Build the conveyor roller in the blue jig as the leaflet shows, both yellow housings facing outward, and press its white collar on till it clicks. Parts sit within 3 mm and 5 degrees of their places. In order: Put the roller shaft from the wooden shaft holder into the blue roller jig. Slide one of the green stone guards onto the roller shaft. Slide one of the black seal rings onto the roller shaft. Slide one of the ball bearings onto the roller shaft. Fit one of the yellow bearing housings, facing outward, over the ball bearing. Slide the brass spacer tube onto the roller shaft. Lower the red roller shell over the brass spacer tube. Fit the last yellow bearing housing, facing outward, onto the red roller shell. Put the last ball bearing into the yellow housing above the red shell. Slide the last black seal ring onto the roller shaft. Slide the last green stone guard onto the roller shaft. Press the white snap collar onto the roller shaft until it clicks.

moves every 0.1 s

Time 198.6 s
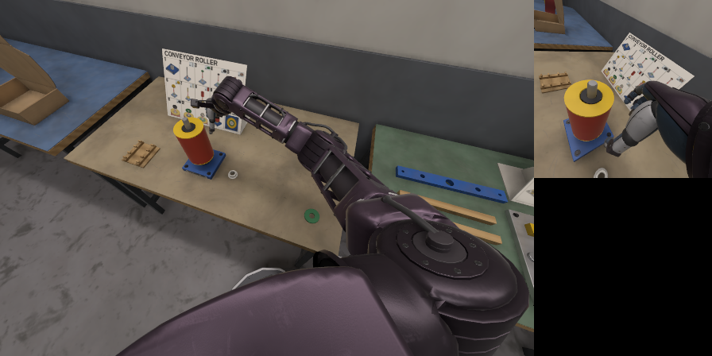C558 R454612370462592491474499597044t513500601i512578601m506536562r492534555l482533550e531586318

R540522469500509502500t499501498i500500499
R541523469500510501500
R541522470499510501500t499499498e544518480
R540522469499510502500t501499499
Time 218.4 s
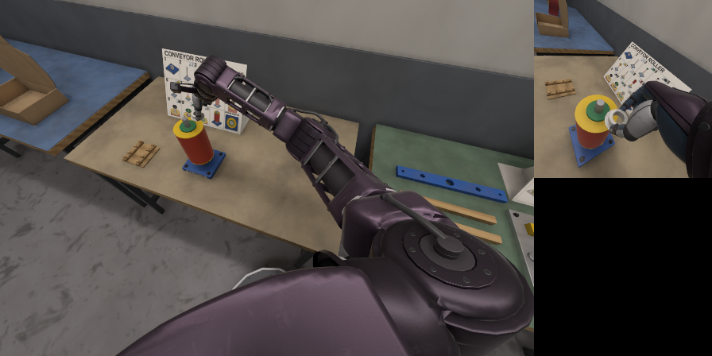C558 R443599372466593489468499595015t513520605i513557605m506538553r492535548l482535543e524579320

R467483514501483500500e469464506
R468498511501484500500
R473510506501487500500
R484518502501493500500
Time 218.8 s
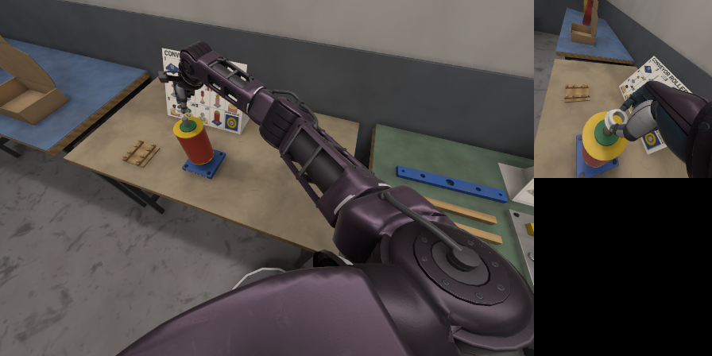C558 R432598376469594483449499586015t513520605i513557605m506538553r492535548l482535543e509567320

R494517500501497500500
R499510499
hold
hold
hold
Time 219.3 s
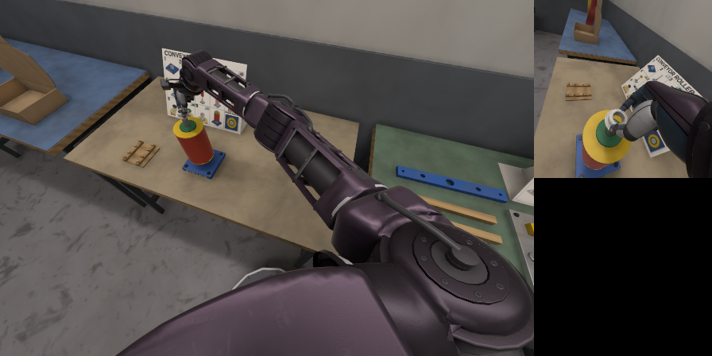C558 R431603376470594483447499585015t513520605i513557605m506538553r492535548l482535543e507568319

hold
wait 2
R500505498501501499500
R500510498502501498500
R500510499
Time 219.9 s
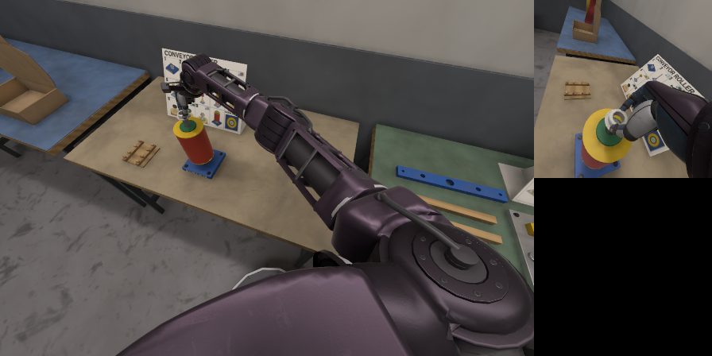C558 R431605376471594484448498585015t513520605i513557605m506538553r492535548l482535543e507569319

R500509499
R500508498
R499507498
R499507499
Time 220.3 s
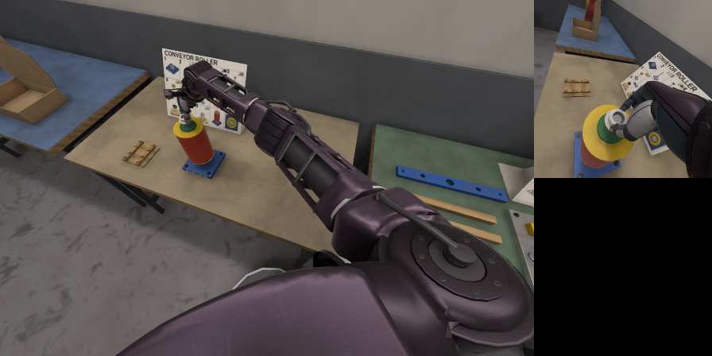C558 R431608376471594484448498585015t513520605i513557605m506538553r492535548l482535543e506571318

R499507499
R500507499
R500507499
R500507499501500500500
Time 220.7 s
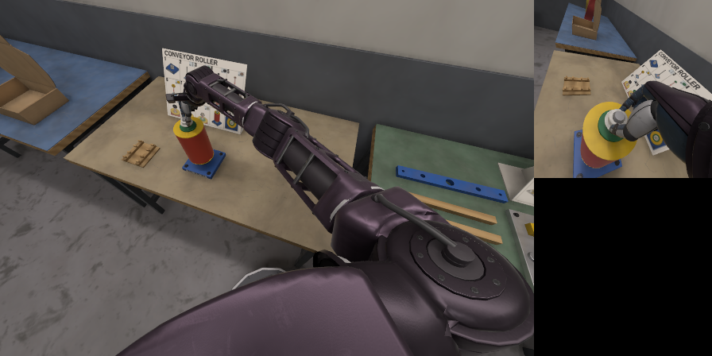C558 R431612376471594484448498585015t513520605i513557605m506538553r492535548l482535543e506572318

R500507499
R500507499
R500506499
hold
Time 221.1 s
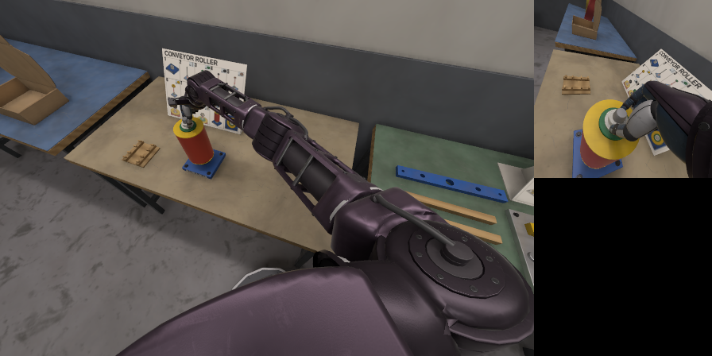C558 R431614376471594485448497585015t513520605i513556605m506538553r492535548l482535543e505573318

hold
R500503500
R500500499
R500498499
R500496499
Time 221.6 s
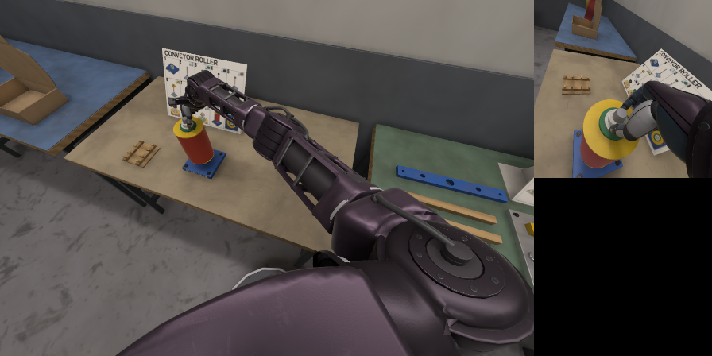C558 R431614376471595485448497585015t513520605i513556605m506538553r492535548l482535543e506573317

R500495499
hold
hold
R500498499t505537483r499501499
R500500499
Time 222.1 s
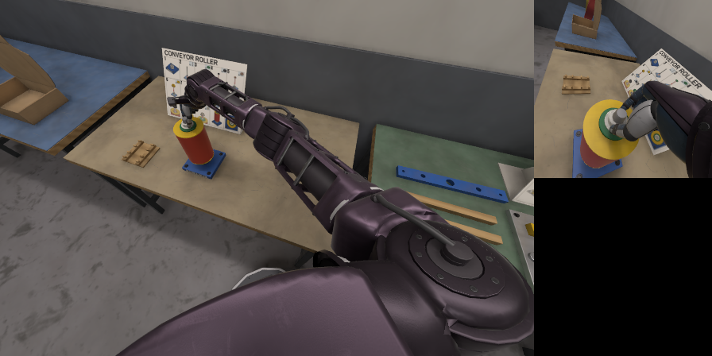C558 R431613376471595485448498585015t513519605i513556605m506538553r492536547l482535543e506573317

hold
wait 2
Rt502520494i503481493
Rt499500500i500499500
Rt500498500i500502500
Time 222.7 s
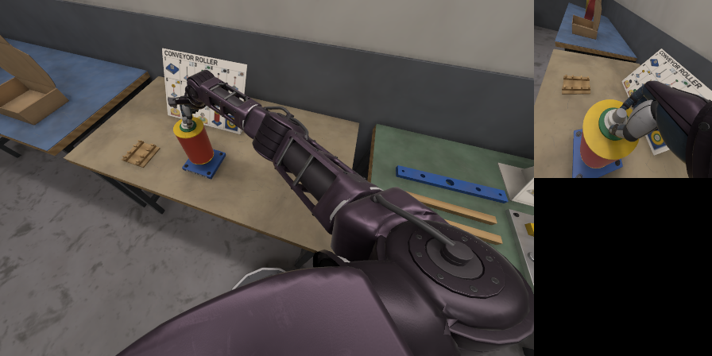C558 R431614376471595485448497585017t513518605i513558606m506538553r491536547l482535543e506573317

Rt500496500i500504500
Rt500491499i500510499m500499502r500500501l500500501
Rt500488499i500514500m500499505r500500503l501498502
Rt500492500i500510500m500498506r500499503l500499504
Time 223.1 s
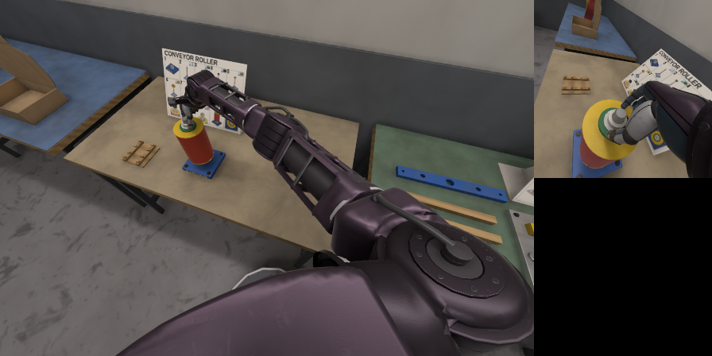C558 R431613376471595485448497585032t513508604i513569605m506537556r491536549l482534544e506573317

Rt500497500m500499506r500498505l500499503
Rm500500505r500499503
Rr500500503l500500501
R502495500t500501500i500499500r500500502l500500501
